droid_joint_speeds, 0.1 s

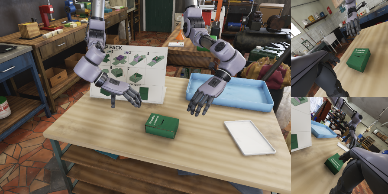R joints 13 12 87 59 -84 -72, 488 -204 984, 6 20 -98, 28 94 21, 96, tips 16 -13 123, 26 104 125, 5 106 125, -16 106 122, -40 102 103. L joints 32 -5 60 39 -76 -67, 592 92 986, 0 -16 -99, -41 90 -15, 96, tips 15 12 123, 26 -105 124, 5 -106 126, -16 -106 121, -40 -102 103. Torso joints 674. Base. Camera 1217 -286 1467, -83 19 -53, 23 97 -1

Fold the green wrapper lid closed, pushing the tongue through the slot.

done
